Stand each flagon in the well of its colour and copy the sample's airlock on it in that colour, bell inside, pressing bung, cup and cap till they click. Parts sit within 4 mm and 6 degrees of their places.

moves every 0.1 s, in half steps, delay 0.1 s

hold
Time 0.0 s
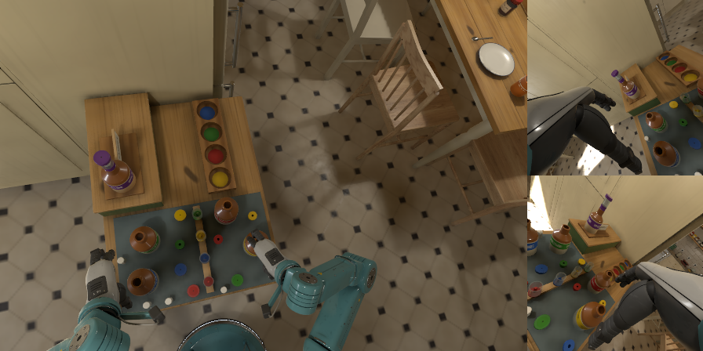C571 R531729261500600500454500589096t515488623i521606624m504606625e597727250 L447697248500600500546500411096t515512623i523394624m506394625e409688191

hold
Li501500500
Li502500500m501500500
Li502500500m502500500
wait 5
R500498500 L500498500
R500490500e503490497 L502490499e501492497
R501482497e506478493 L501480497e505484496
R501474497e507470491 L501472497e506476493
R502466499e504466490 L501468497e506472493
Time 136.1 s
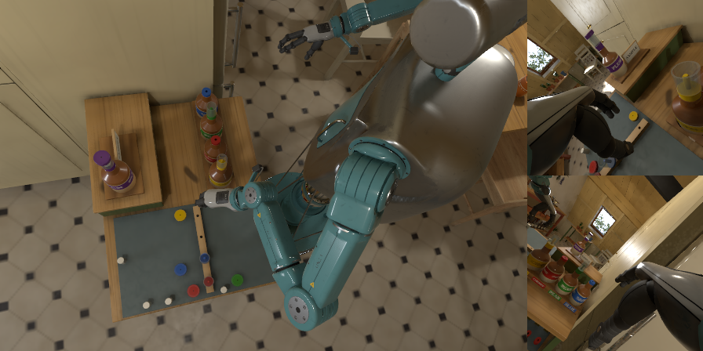C571 R562724426453588490414452483096t515488623i521606624m504606625e671668449 L500749300500600502600500500058t515490624i524417625m507417625e553688232

L491532398498478501500
L493532397498478501500e527464472
L493532397498480501500e523468478
L492530400497480499500e523472482
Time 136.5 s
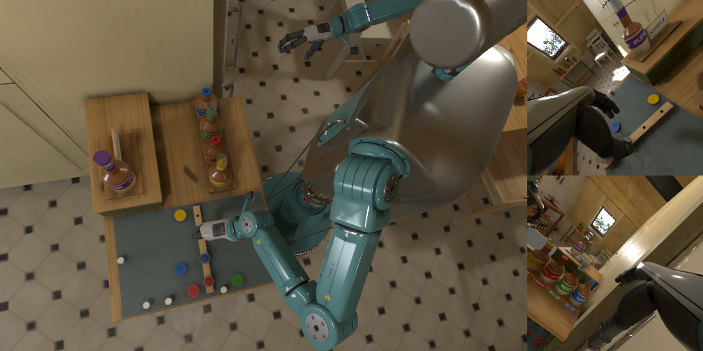C571 R562724426453588490414452483096t515488623i521606624m504606625e671668449 L498756279500600501599500516058t515490624i524417625m507417625e559679225

L494530399497482499500e523478487
L492532400498484501500e520482490
L493536408498486501500e515492494
L494538421498490501500e511500500
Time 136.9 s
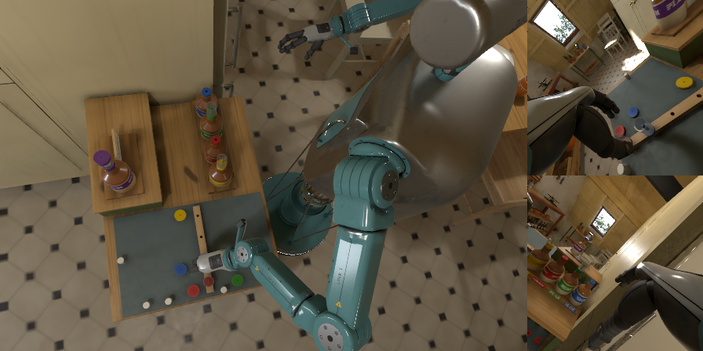C571 R562724426453588490414452483096t515488623i521606624m504606625e671668449 L496763257500600500596500529058t515490624i524417625m507417625e564674221

L496536448
L498530475
L501518491
hold
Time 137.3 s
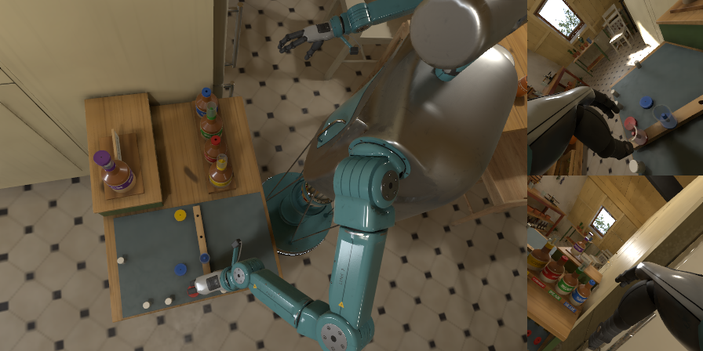C571 R562724426453588490414452483096t515488623i521606624m504606625e671668449 L495770245500600500594500533058t515490624i524417625m507417625e565675222

hold
hold
hold
L499526503500498500500t500493500i500506500m500505500
L499548503t500488500i500511500m500511500
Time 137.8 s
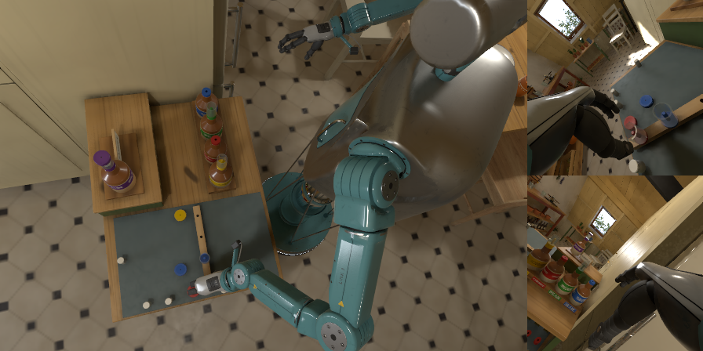C571 R562724426453588490414452483096t515488623i521606624m504606625e671668449 L495773245500600499594500533055t515488624i524418625m507418625e565677223

L499550503t500487500i500512500m500512500
L501540502t500489500i500512500m500511500
L501522502t500491500i500512500m500511500
L500508500t500491500i500510500m500511500
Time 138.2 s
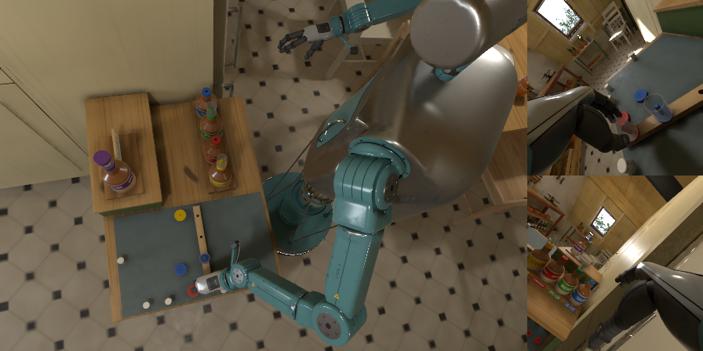C571 R562724426453588490414452483096t515488623i521606624m504606625e671668449 L495781246500600500594500534029t515476624i524432626m507431625e566684227

L502502499t501496499i500502499m500500499
Lt502484495i499505497m499503497
Lt503474491i498510496m499508495
Lt503474491i498514496m499511496
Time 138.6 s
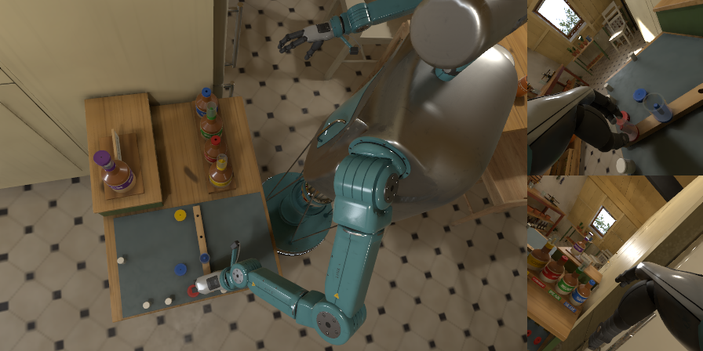C571 R562724426453588490414452483096t515488623i521606624m504606625e671668449 L495781245500600500594500534026t515473624i524433625m506433624e566684227

Lt503474491i498516495m500513495
Li497517495
hold
hold
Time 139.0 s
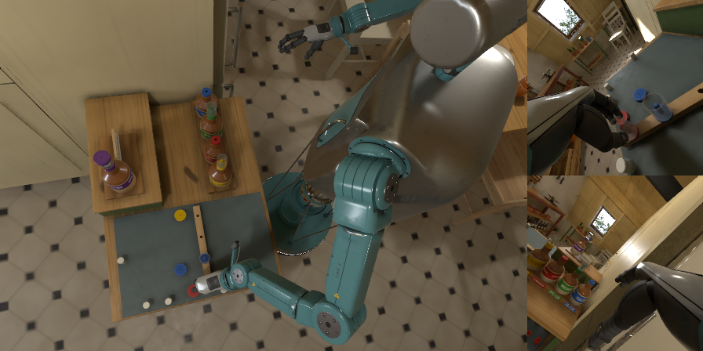C571 R562724426453588490414452483096t515488623i521606624m504606625e671668449 L495781245500600500594500534025t515473624i524433625m507433624e566684228

L500486500
L500470500e492474481
L498458501
L497452503
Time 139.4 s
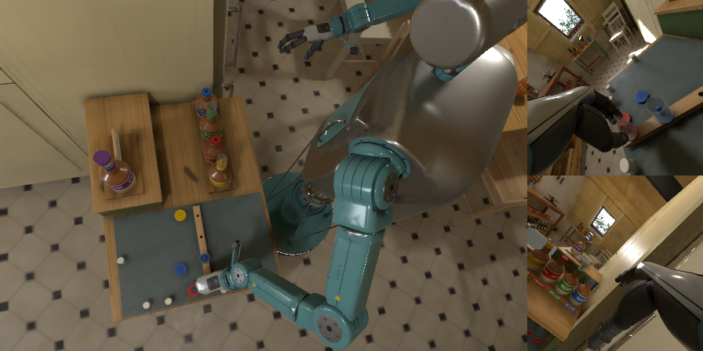C571 R562724426453588490414452483096t515488623i521606624m504606625e671668449 L495777245500600499594500534025t515473624i524433625m507433624e566682226

L489438515500502500500
L479426534502504499500
L469428558500508500500e458466487
L463436578500510500500
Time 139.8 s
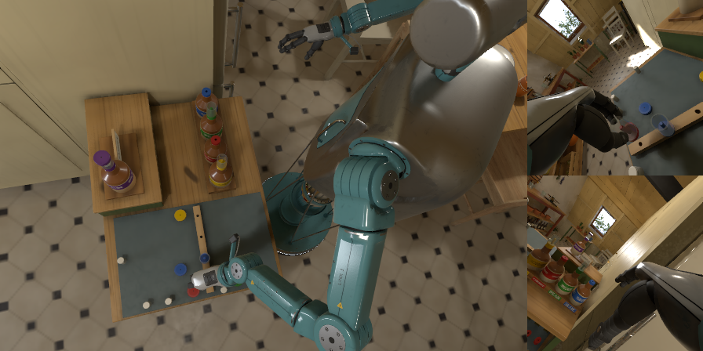C571 R562724426453588490414452483096t515488623i521606624m504606625e671668449 L492764250500600500595500532025t515473624i524433625m507433624e563674221

L460448592500512500500
L463456599499514498500
L469462603499514498500e436518524
L474466606502516499500e441524530
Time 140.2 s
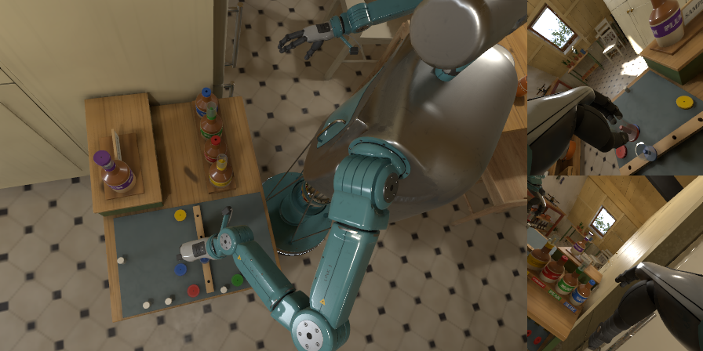C571 R562724426453588491414452483096t515488623i521606624m504606625e671668449 L485753270500600499597500523025t515473624i524433625m507433624e552673223

L479470608502516499500
L484470610500518500500
L489472612500518500500
L496472612502518499500
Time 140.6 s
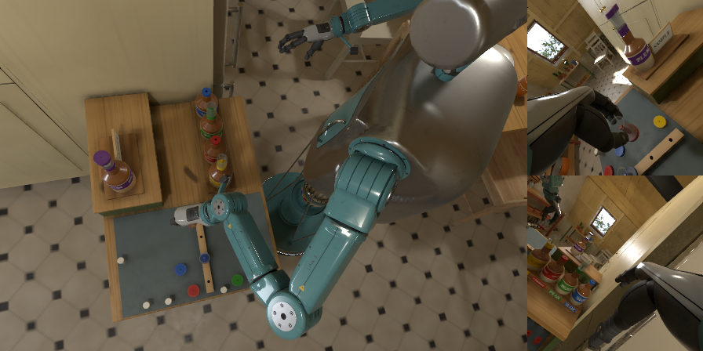C571 R562724426453588491414452483096t515488623i521606624m504606625e671669449 L481747293500600499599500511025t515473624i524433625m507433624e541681231

L500472612503518501500
L507472612503518501500
L513474611500516500500
L518474609500516500500
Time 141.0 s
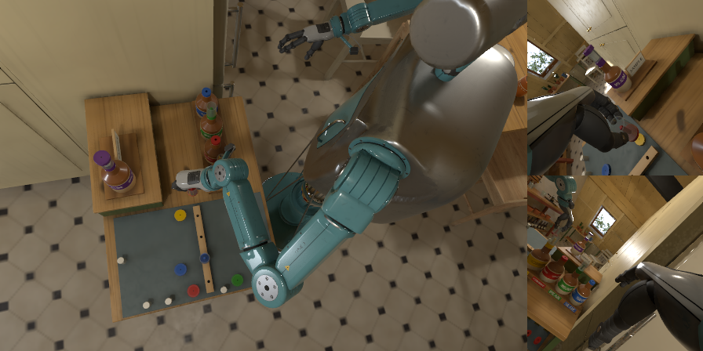C571 R562724426453588491414452483096t515488623i521606624m504606625e671669449 L482740319500600500600500497025t515473624i524433625m507433624e533695250

L525474609502516499500e474534584
L530474606502514499500e477530587
L535476607500512500500e486528592
L540478605500512500500e493524594
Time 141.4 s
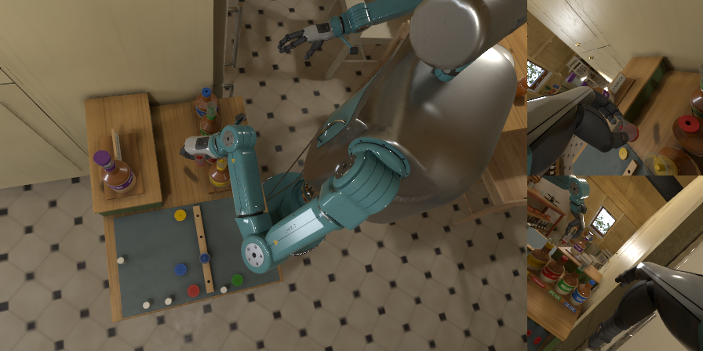C571 R562724426453588490414452483096t515488623i521606624m504606625e671669449 L487736339500600500599500488025t515473624i524433625m507433624e530701263

L545486594502510499500e500520584
L542496578502506499500e505516571
L530508553
L518516529
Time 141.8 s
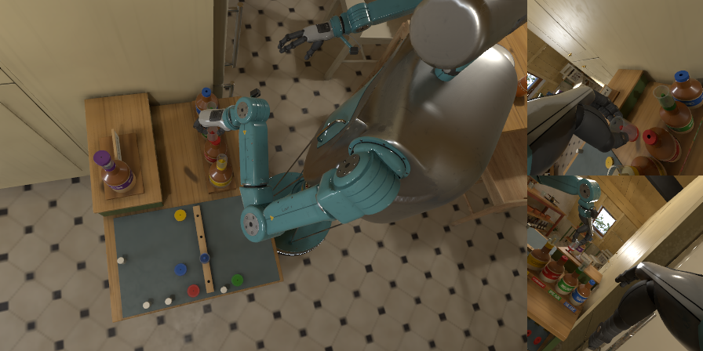C571 R562724426453588490414452483096t515488623i521606624m504606625e671669449 L497734358500600500598500482025t515473624i524433625m507433624e530705284

L508514510
hold
hold
L500500500
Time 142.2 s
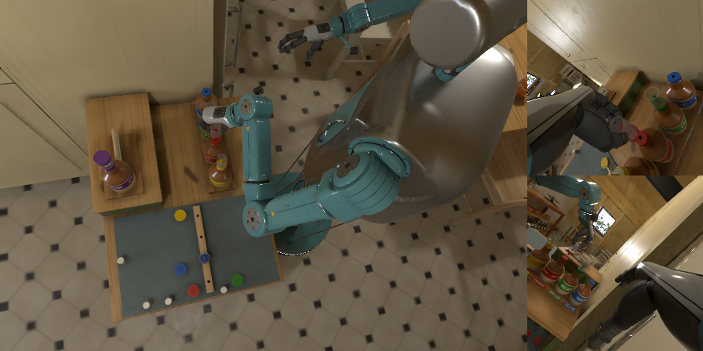C571 R562724426453588490414452483096t515488623i521606624m504606625e671668449 L498735360500600500598500482025t515473624i524433625m507433624e531706284

hold
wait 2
L502512499
L502526499
L502532499
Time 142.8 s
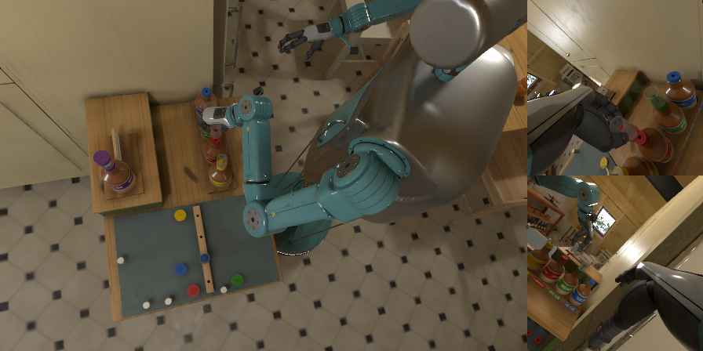C571 R562724426453588490414452483096t515488623i521606624m504606625e671668449 L498737360500600500598500482025t515473624i524433625m507433624e531706284

L500530500501500502500
L500528500
L502526499
L502524499
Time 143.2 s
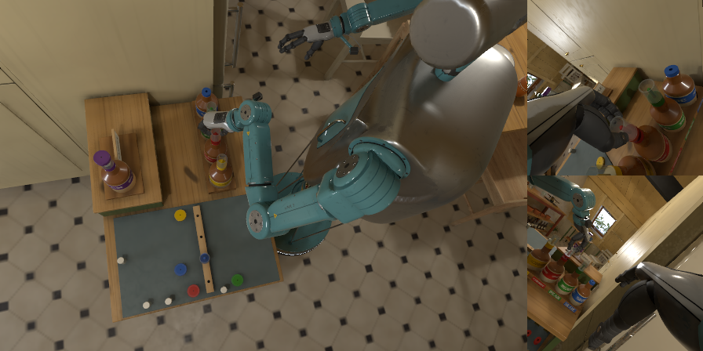C571 R562724426453588490414452483096t515488623i521606624m504606625e671668449 L498744360500600501598500482025t515473624i524433625m507433624e534707283

L501522497
L503520497
L505524496
Lm499512497
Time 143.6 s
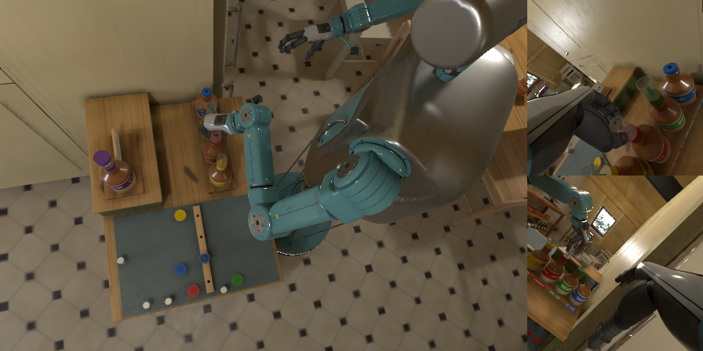C571 R562724426453588490414452483096t515488623i521606624m504606625e671668449 L498746360499600502598502482025t515473624i524433625m507433624e535708282

L505524496
hold
Li498515495m500513495
hold
L501518497t502486496i499508498m500507498
L500508500t500499500i499500500m500500501
L500504500t500501500i500499500m500499500
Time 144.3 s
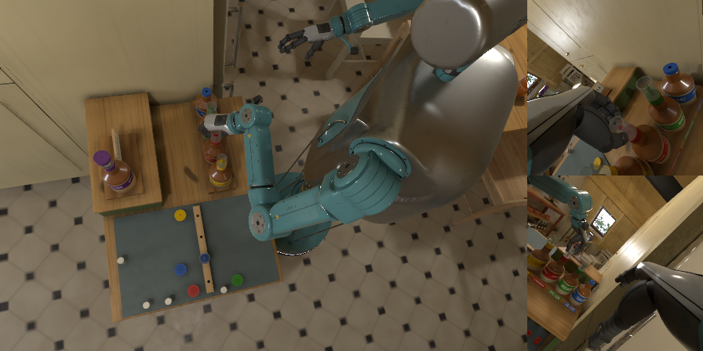C571 R562724426453588490414452483096t515488623i521606624m504606625e671669449 L498746360499600502598502482025t514474624i524434625m506434624e535708282

L500504500t500501500i500498500m500498500
Lt500501500i500498500m500498500
Lt500502500i500497500m500497500
Lt501504500i500495500m500494500
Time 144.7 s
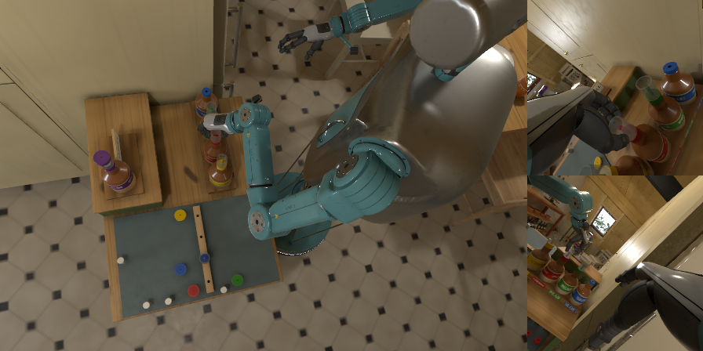C571 R562724426453588490414452483096t515488623i521606624m504606625e671669449 L498746360500600501598500482031t514477624i524431625m506431625e534708283

Lm500496500
L500496500m500497500
L500484500t500507500i500493500m500493500
L500470500t500510500i500490500m500490500e487492501
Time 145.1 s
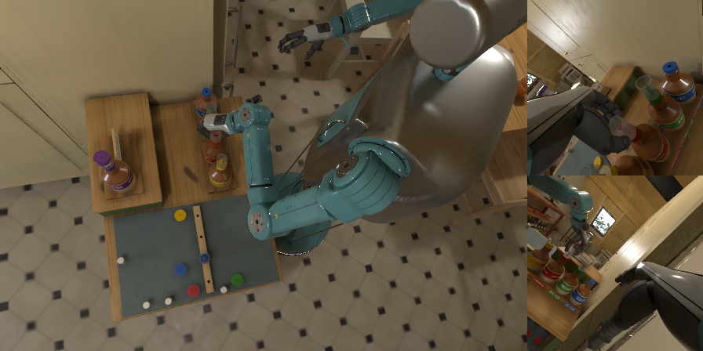C571 R562724426453588490414452483096t515488623i521606624m504606625e671668449 L498746360500600501598500482038t515480624i524426625m506426625e534708283

L501462493e485492495
L501460482
L506468457
L508478430
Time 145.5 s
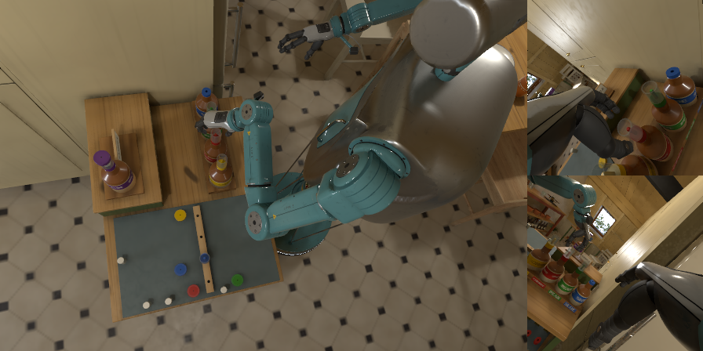C571 R562724426453588490414452483096t515488623i521606624m504606625e671669449 L498739358500600501598501482057t515489624i524417625m506417625e532707282

L508494404499498498500
L506504392499496498500
L504512388500496500500e516458386
L502516389498496501500e516446386
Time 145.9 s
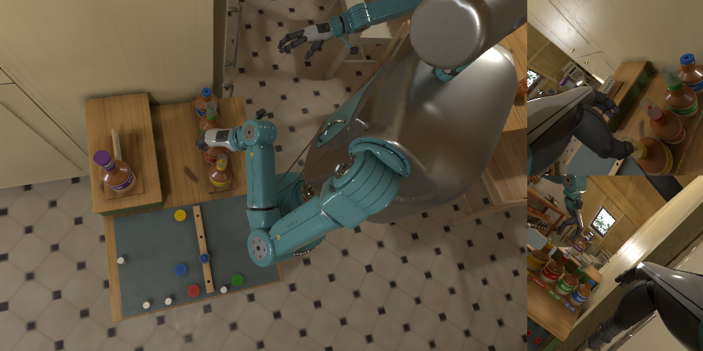C571 R562724426453588490414452483096t515488623i521606624m504606625e671668449 L500737337500600501599500484058t515490624i524417625m506417625e535701257

L499522390498496501500e516434390
L496524389498494501500e514422397
L494528390500494500500
L492530391500494500500
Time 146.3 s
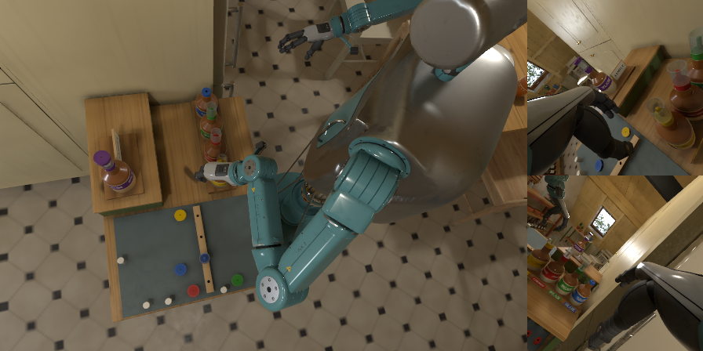C571 R562724426453588490414452483096t515488623i521606624m504606625e671668449 L500741316499600500599501487058t515490624i524417625m506417625e537689240

L489532392
L488534395498496501500
L486540396497494499500
L485544398e485430480
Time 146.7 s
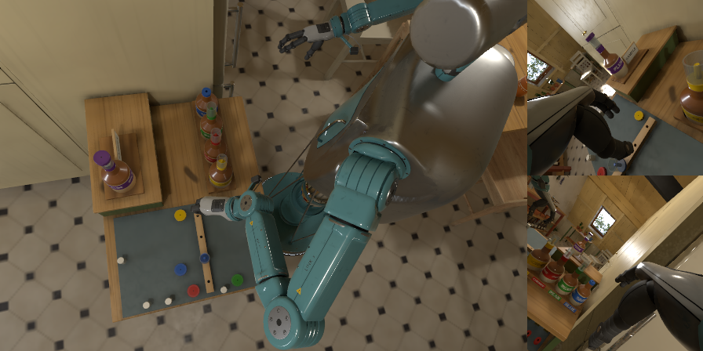C571 R562724426453588490414452483096t515488623i521606624m504606625e671668449 L497747294499600500599501490058t515490624i524417625m506417625e538669226

L482550402500496500500e493452488
L481558406500496500500e511486491
L482566419498496501500e526518494
L487570436
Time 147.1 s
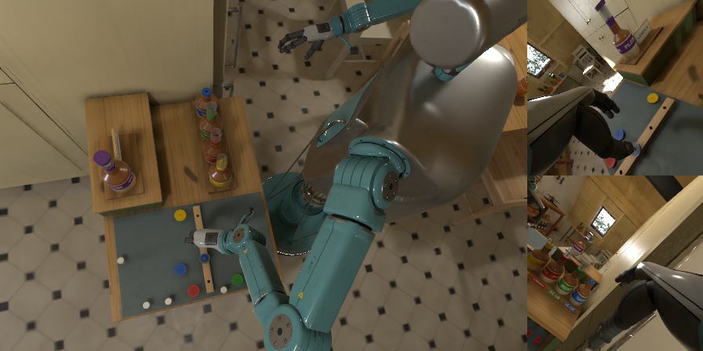C571 R562724426453588490414452483096t515488623i521606624m504606625e671668449 L493758273500600500600500493058t515490624i524417625m506417625e537659222

L491558463
L495542483
L498522494
hold
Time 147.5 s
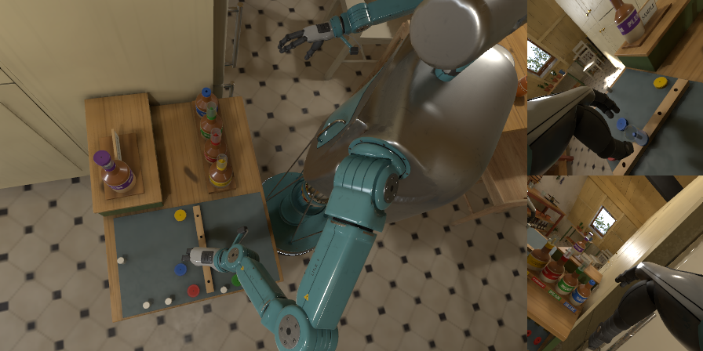C571 R562724426453588490414452483096t515488623i521606624m504606625e671668449 L491770264500600500600500494058t515490624i524417625m506417625e543667223

hold
hold
hold
L501526502500498500500t500493500i500506500m500505500
L502548504502498499500t500488500i500512500m500511500
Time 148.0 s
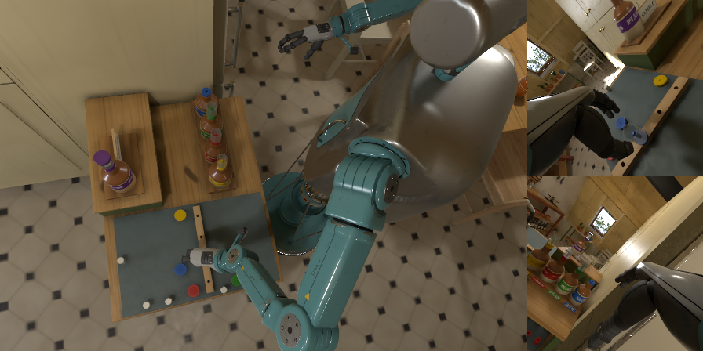C571 R562724426453588490414452483096t515488623i521606624m504606625e671668449 L491771264500600499600500494058t515490624i524417625m506417625e543668223

L503552503t500487500i500512500m500511500
L503540501t500490500i500512500m500511500
L500522500t500491500i500512500m500511500
L500508500t500492500i500511500m500511500
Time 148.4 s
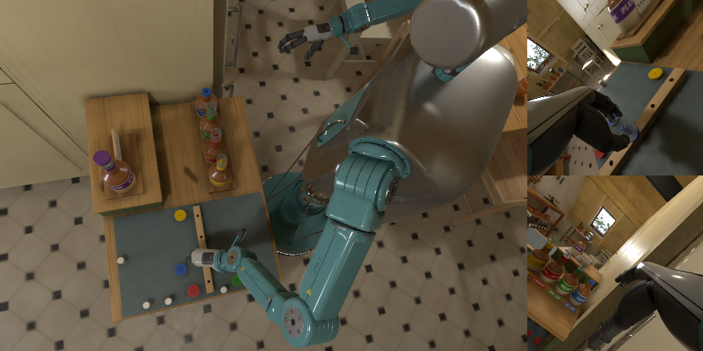C571 R562724426453588490414452483096t515488623i521606624m504606625e671668449 L492781264500600500600500495030t515476624i524432625m506431625e547678226

Lt500498500i499502500m500500499
Lt502486496i498505497m500503497
Lt503475492i498509496m500508496
Lt503473491i498513496m500511496
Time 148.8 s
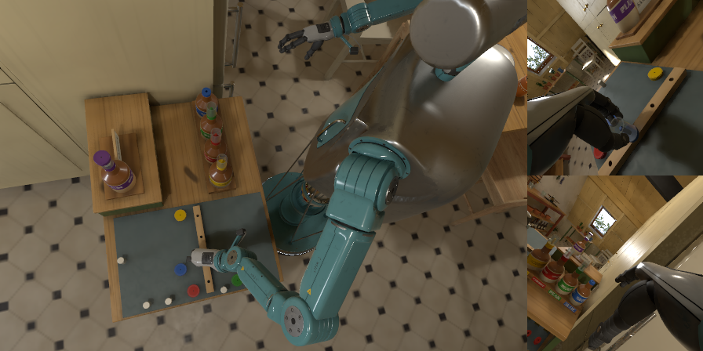C571 R562724426453588490414452483096t515488623i521606624m504606625e671668449 L492781264500600500600500495026t515474624i524434625m506433624e548678227

Lt503473491i498515496m499514496
Lm499514495
hold
L500494500
L500480500
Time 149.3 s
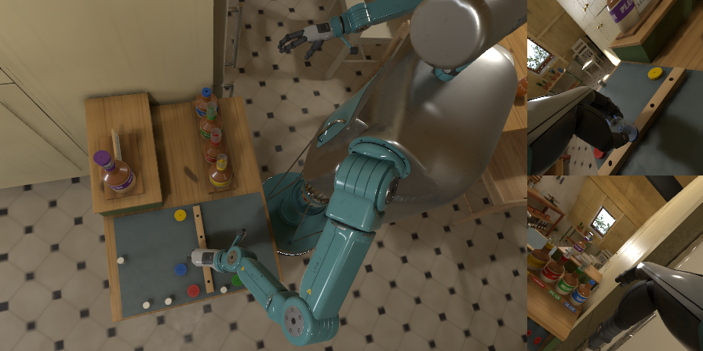C571 R562724426453588490414452483096t515488623i521606624m504606625e671668449 L492781264500600500600500495025t515474624i524435626m506433625e548678227

L498466501
L496458502
L492454516e470460491
L479450539
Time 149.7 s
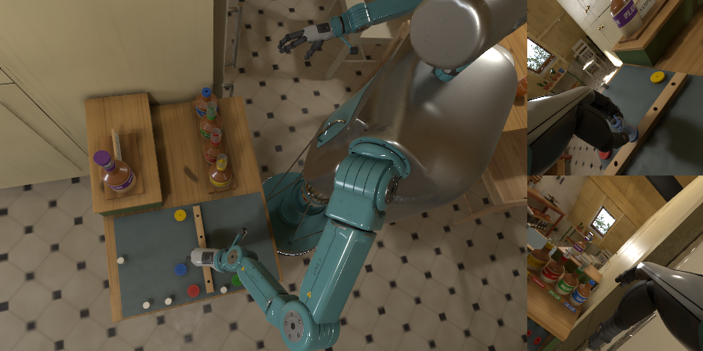C571 R562724426453588490414452483096t515488623i521606624m504606625e671668449 L491774265500600500600500495025t515474624i524435626m506433625e544671224

L467450563500504500500
L462450582500508500500
L462452593499512498500
L465456599499512498500
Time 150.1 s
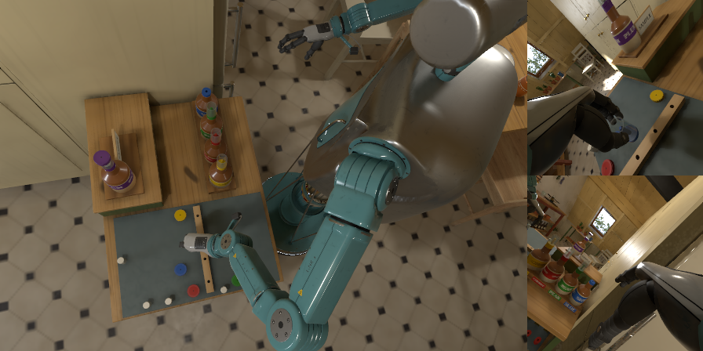C571 R562724426453588490414452483096t515488623i521606624m504606625e671668449 L486765276500600500600500492025t515474624i524435626m506433625e538669226

L468458602500514500500
L470460603500516500500
L473462604502516499500
L478464606503516501500
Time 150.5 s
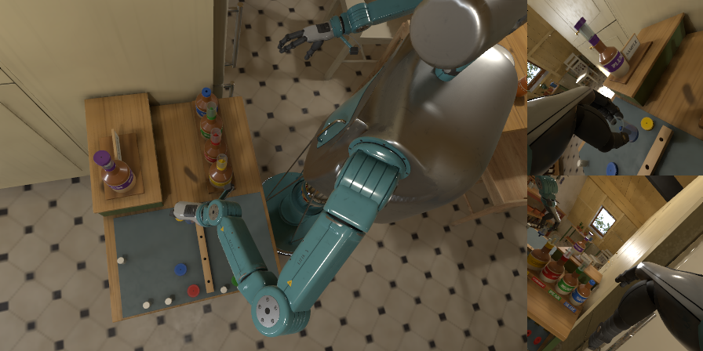C571 R562724426453588491414452483096t515488623i521606624m504606625e671668449 L478755300500600499598499481025t515474624i524435626m506433625e530679236

L481466607501518502500
L485466607500518500500
L488466609502518499500
L492468609502518499500
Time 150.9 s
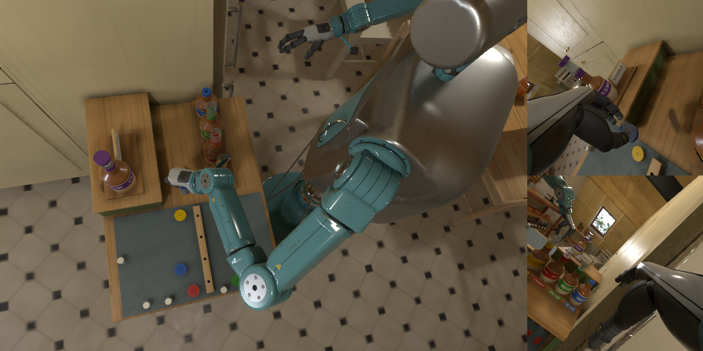C571 R562724426453588491414452483096t515488623i521606624m504606625e671668449 L475749320500600500595500470025t515474624i524435626m506433625e526686246

L495468610500518500500e466526581
L499470610501518502500
L501470610501518502500
L506472610500518500500
